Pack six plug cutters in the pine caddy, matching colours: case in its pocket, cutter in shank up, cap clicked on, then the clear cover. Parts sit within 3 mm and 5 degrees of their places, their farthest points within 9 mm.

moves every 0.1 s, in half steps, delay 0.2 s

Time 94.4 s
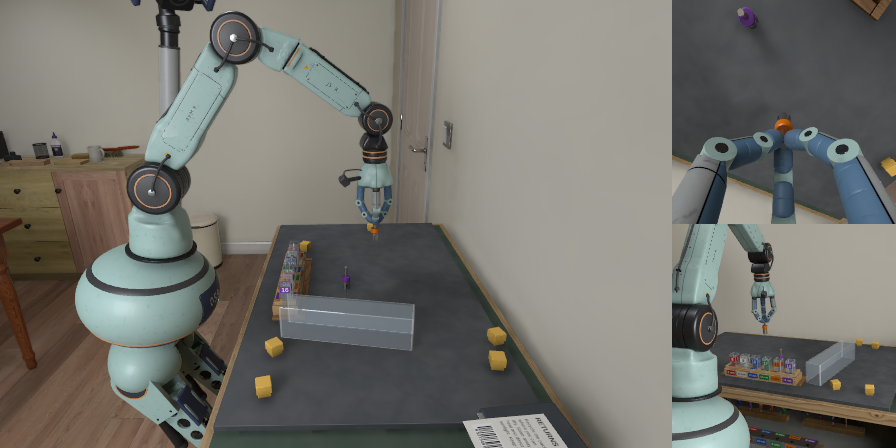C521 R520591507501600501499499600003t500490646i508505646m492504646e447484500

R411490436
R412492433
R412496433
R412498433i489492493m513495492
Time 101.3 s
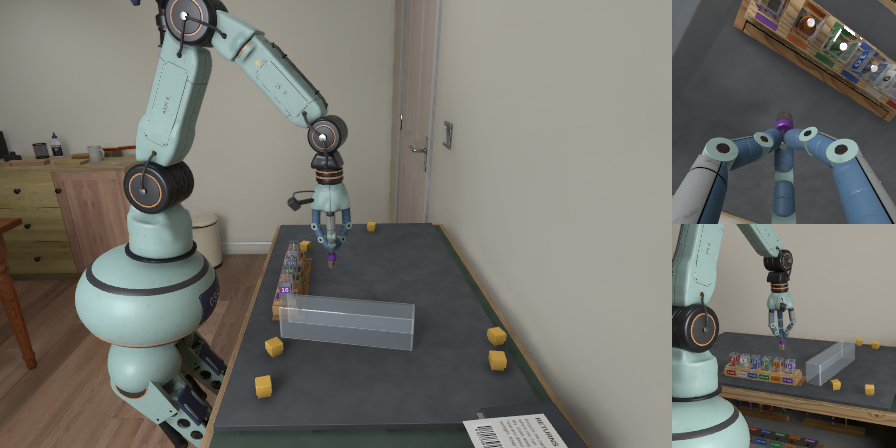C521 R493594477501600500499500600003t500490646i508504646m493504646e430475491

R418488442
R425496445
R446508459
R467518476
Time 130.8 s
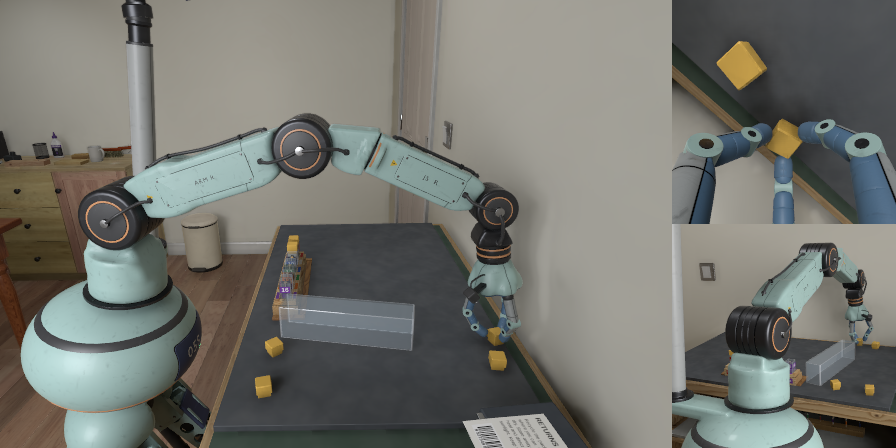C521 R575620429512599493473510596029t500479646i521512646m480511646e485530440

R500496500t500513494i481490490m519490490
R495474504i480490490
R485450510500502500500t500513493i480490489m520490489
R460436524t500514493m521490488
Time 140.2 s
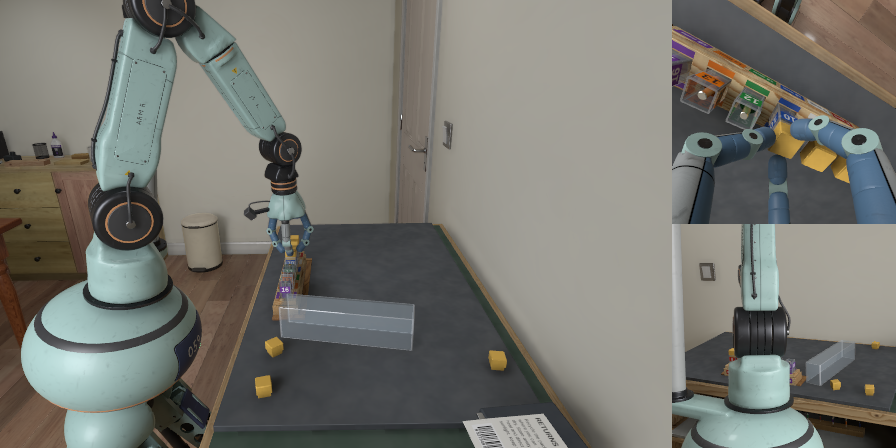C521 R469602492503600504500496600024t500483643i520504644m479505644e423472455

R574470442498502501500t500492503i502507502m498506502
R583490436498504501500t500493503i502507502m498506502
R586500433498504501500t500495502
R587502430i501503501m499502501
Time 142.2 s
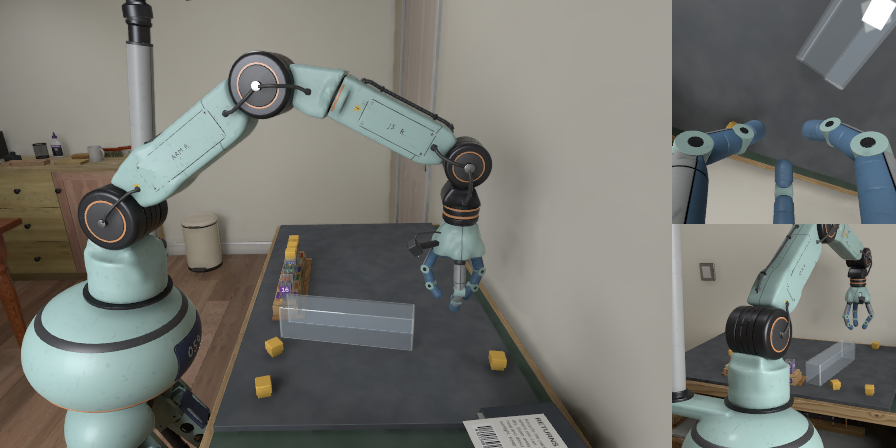C521 R553600424499600501512499599040t500472646i524514646m475514647e473507436

R550552462497502499500
R526548479
R512528493
R504508499
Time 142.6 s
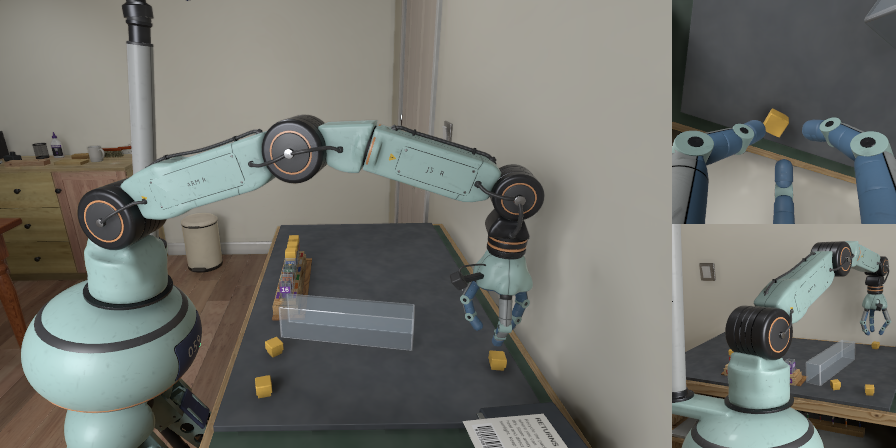C521 R568610412499600501514500599040t500472646i524514646m475514647e484532429

hold
hold
R500510500
R500522500
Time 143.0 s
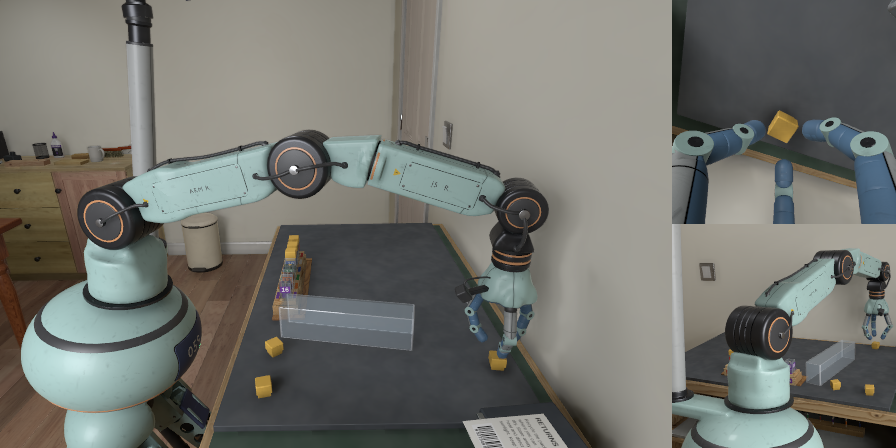C521 R569613411500600500514500599040t500472646i524514646m475514647e486536429

R500530500
R500528500t500505500i496498500m505497500
R500520500t500503500i498499499m503498499
R500512500t500509497i487493495m513493495
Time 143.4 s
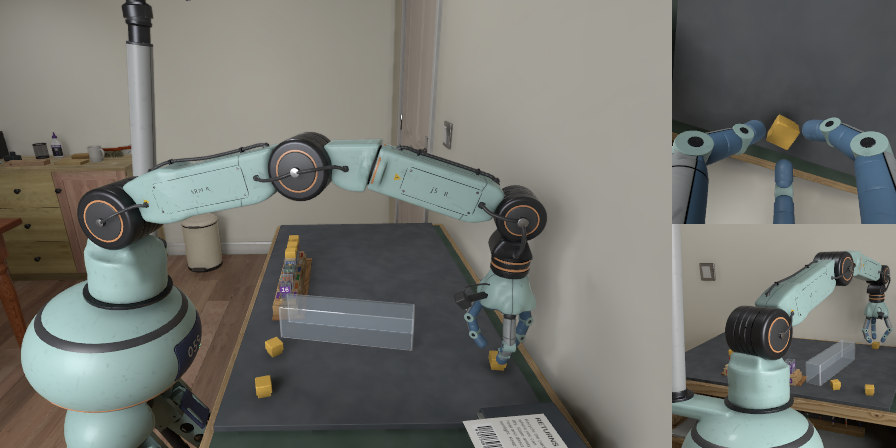C521 R569617411500600500514500599040t500472646i524514646m475514647e486537429

Rt500504500i497498500m504498500
Ri503502502m498502501
Rt500503499i494498498m506497498
Rt500512494i482490490m519490490
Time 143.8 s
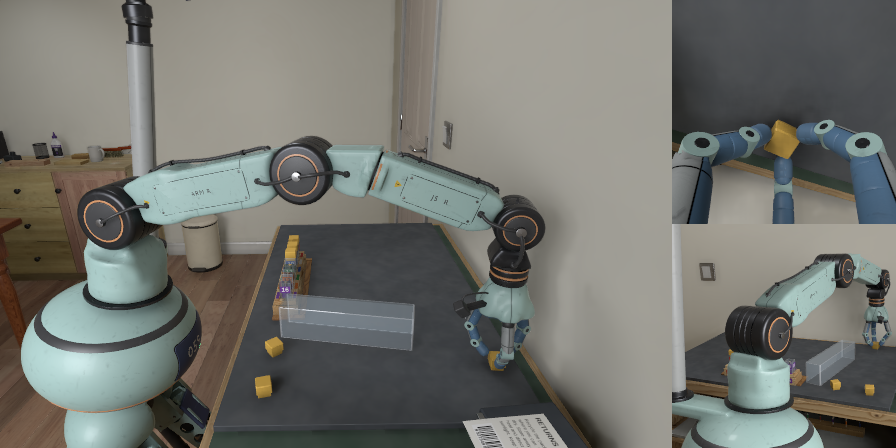C521 R569620411500600500514500599028t500479645i519511645m481510645e486539429

Rt500514493i479488488m521488488
R500496500i481490490
R497474503
R488450509500498500500i480490490m520490489
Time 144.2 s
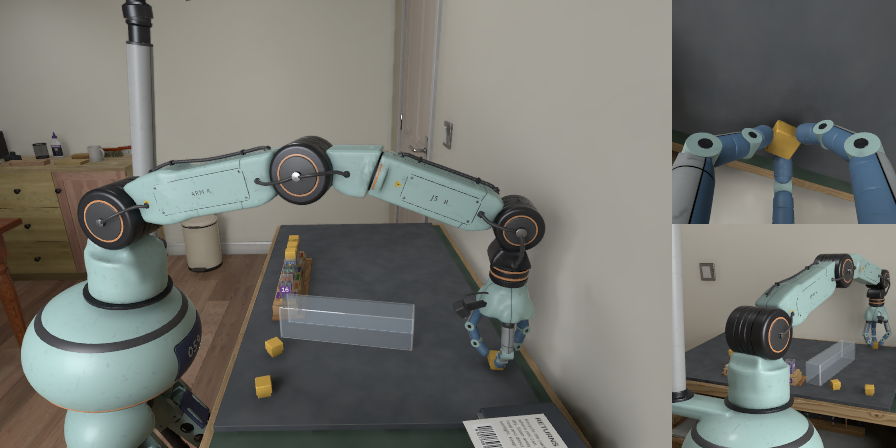C521 R569620411500600500514500599024t500481645i518510645m482509645e486538429

R464434524t500514493i480490489m521490488
R440432540500498500500
R424440553500496500500t500515492i478489487m523489486
R417456558t500518491i475487485m526487484
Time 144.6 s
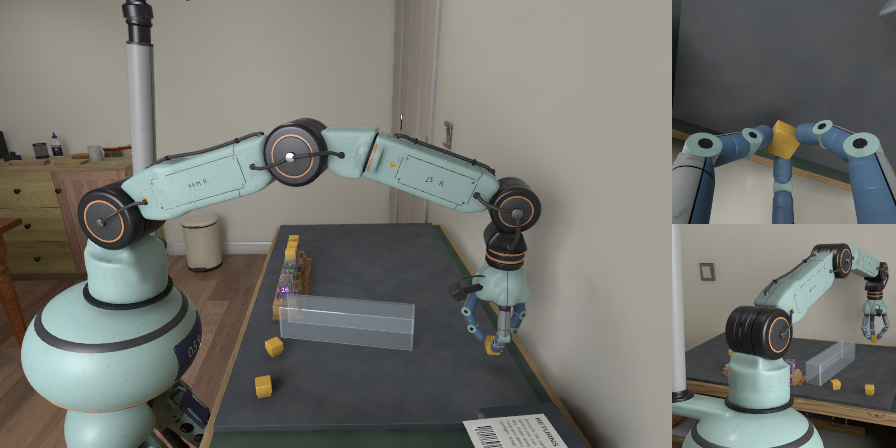C521 R566611414500600500514500599024t500481645i518509645m482509645e483528430

R413468559501496502500t500519490i474486483m527486482
R410474562
R409480563501496502500
R409484563501494502500
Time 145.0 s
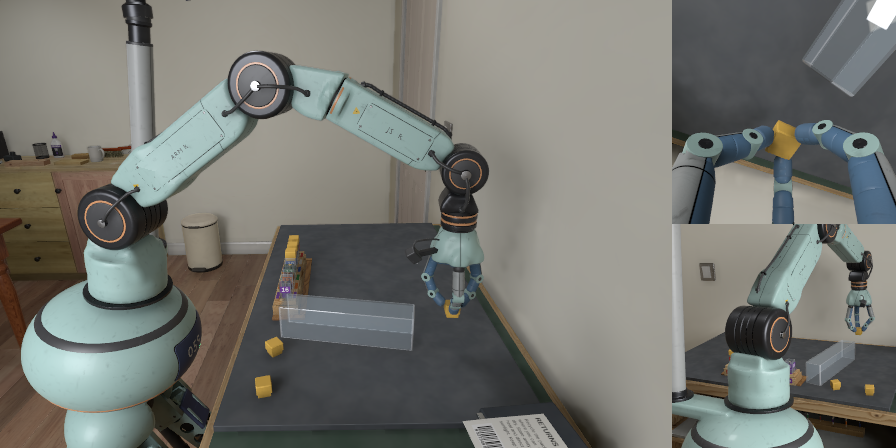C521 R549601426501600500511500599023t500482644i518509645m482509645e469503437

R409488563
R410490562501496502500
R410492562501494502500
R410494562501494502500
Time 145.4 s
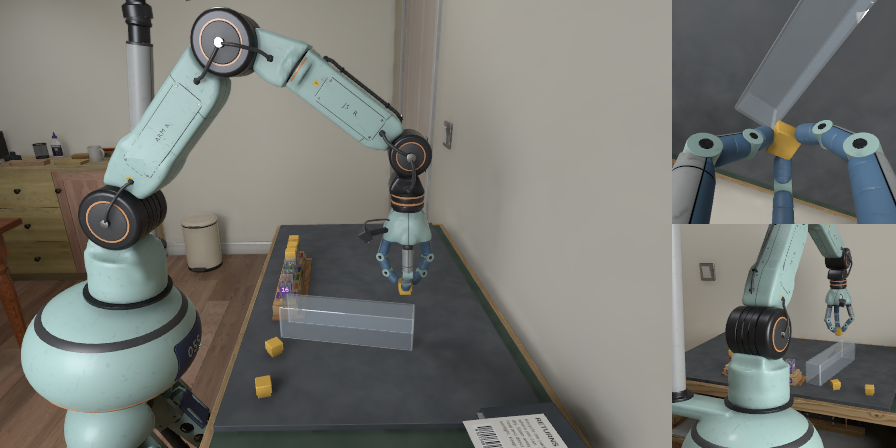C521 R529597440501600500508500600023t500482644i518509645m482509645e454488444

R409496563501496502500
R409498565501496502500
R409498565501496502500
R410500562501496502500
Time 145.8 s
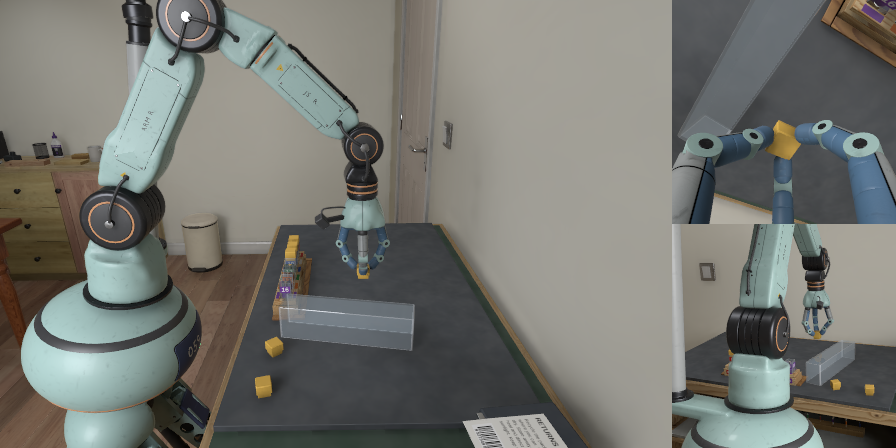C521 R509596453501600500504500600023t500482644i518509645m482509645e440479448

R410502562501496504500
R410502562503496503500
R410506562503496501500
R414510561
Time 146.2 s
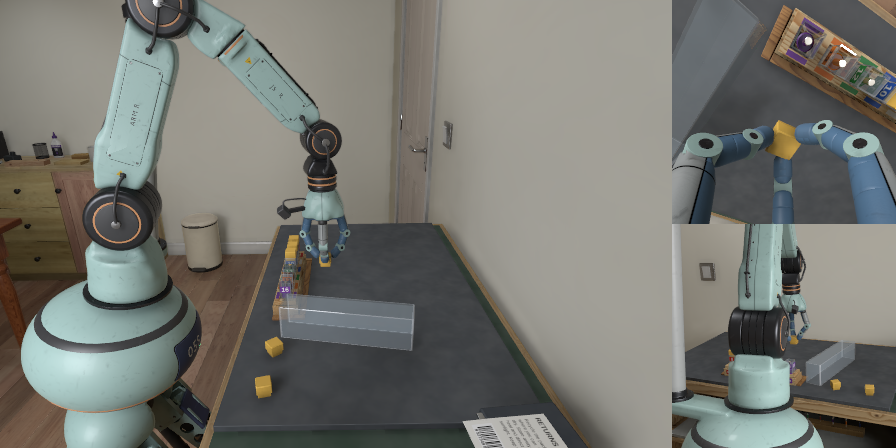C521 R489595467500600499501501600023t500482644i518509645m482509645e427473451

R436516546
R462520530
R484514515
R495506504
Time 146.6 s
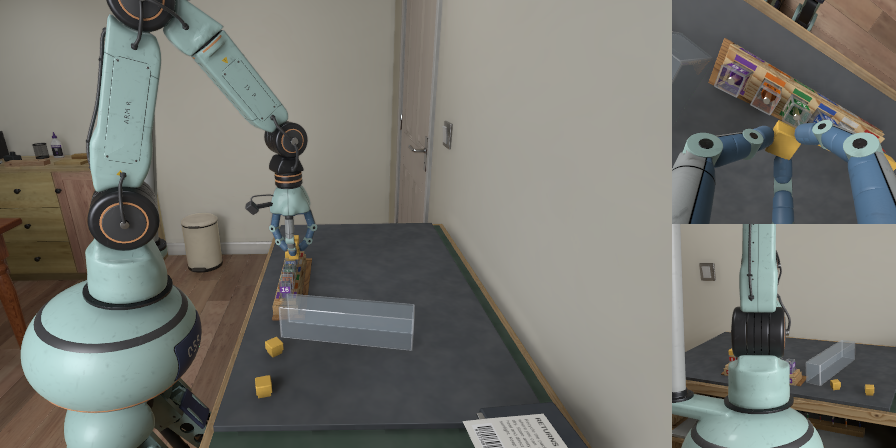C521 R470598480501600500499500600023t500482644i518509645m482509645e419471451

hold
Rt500518490i473487483m528487482
hold
R502504499504500500500
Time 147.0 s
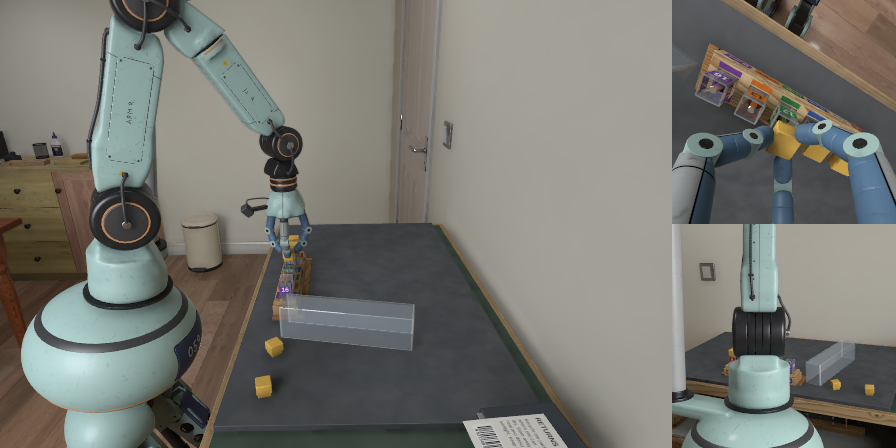C521 R469599481500600500499500600023t500482644i518509645m482509645e420471451

R502508499506502500500
R501510497504504500500
R500510500
R500510500
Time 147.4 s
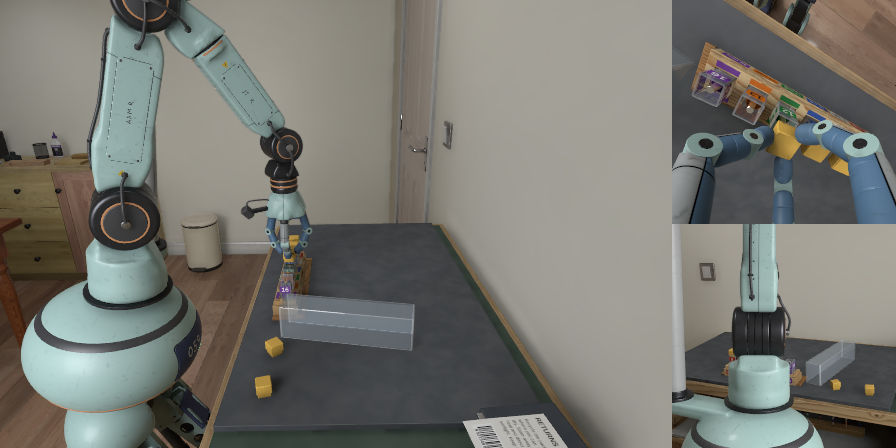C521 R469600481500600503500497600023t500482644i518510645m482509645e420471451

R500512500
R500514500
R500514500
R500516500
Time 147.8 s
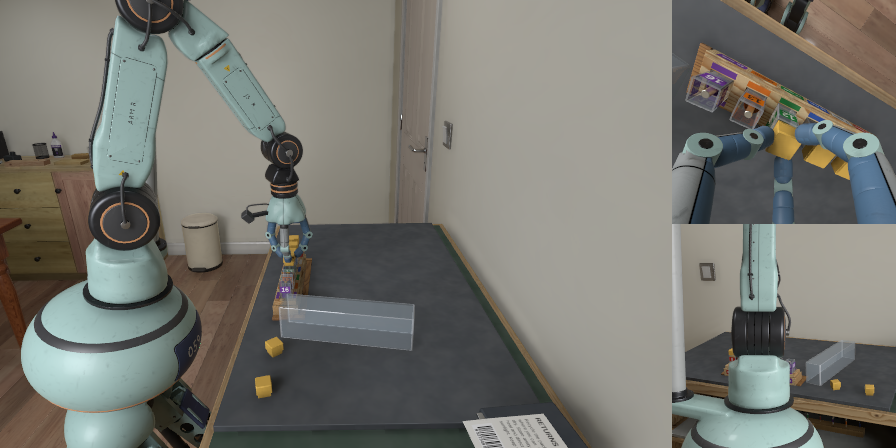C521 R469603481500600504501496600023t500482644i518510645m482509645e422472452

R500520500
R500526500
R501526502t500512494
Rt500511494i474491485m526490484
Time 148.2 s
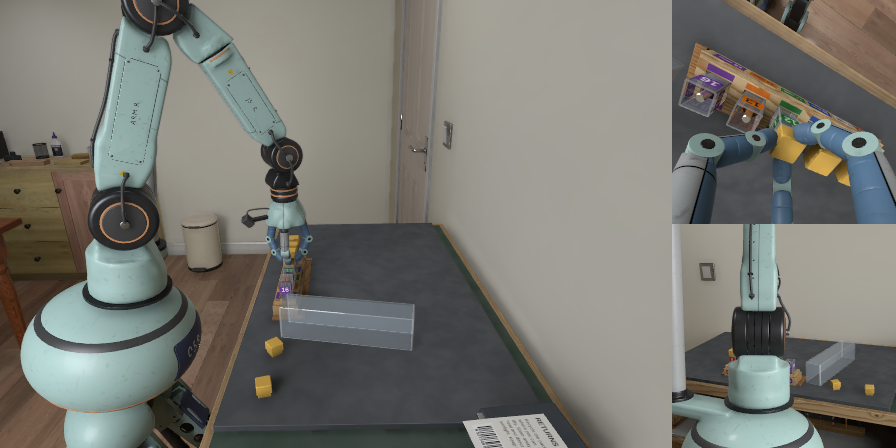C521 R469605481500600504501496600018t500487642i518506644m483506644e425473453

R500514504m526491485
R500500504
R500486504i474493486
R500486504
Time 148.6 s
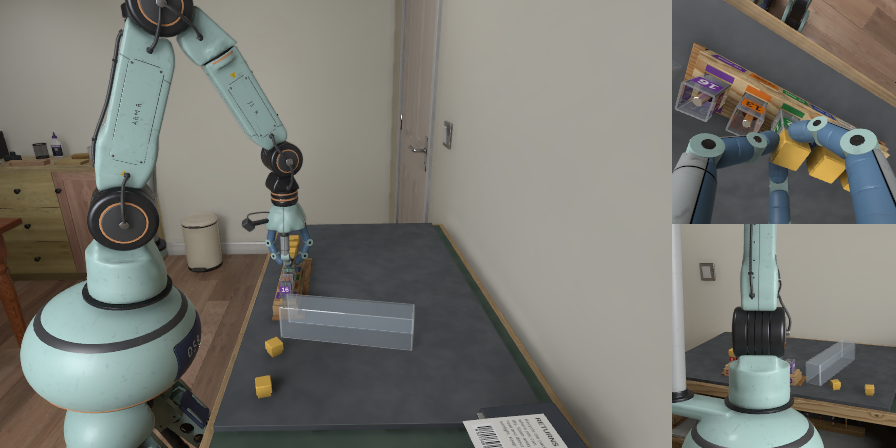C521 R469607480500600504501496600017t500488641i518503642m483503642e426473454

hold
hold
hold
R501494502
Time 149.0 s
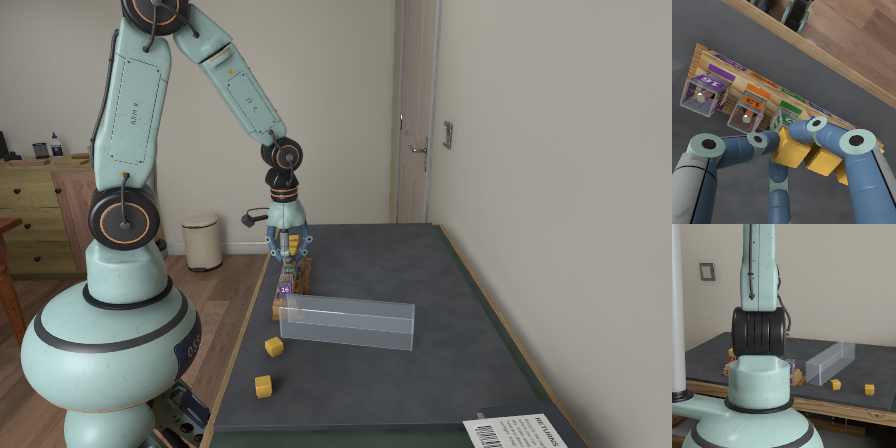C521 R469605481500600503501497600017t500488641i518503643m483504643e424472453

R501488502
R499486503
R498488501i473492484
hold
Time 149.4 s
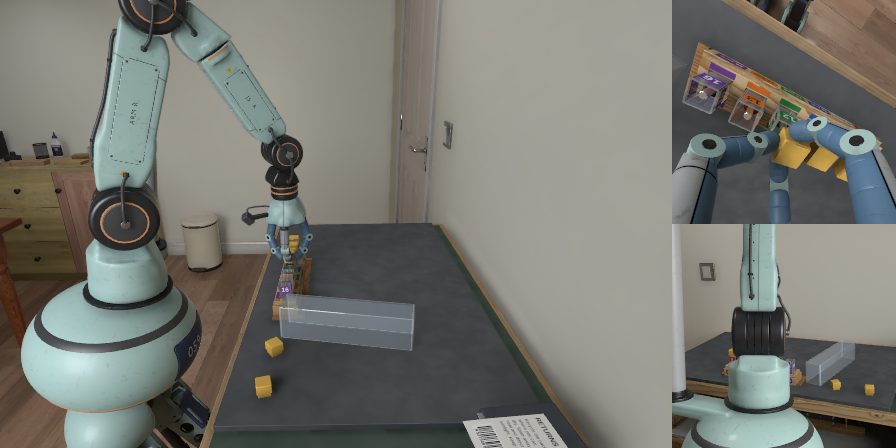C521 R469603481500600503501497600017t500488641i518503643m483504643e423472452

R502498499
hold
R500500500
hold
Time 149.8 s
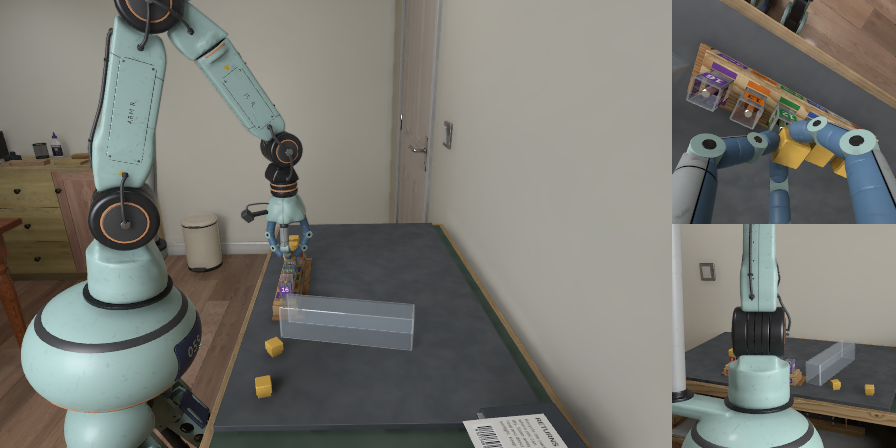C521 R469602481500600504501496600017t500488641i518503643m483504643e421472452

R499502496504500500500
R502504493509500501500
R501506491511502500500
R502506493511502500500
R500506496
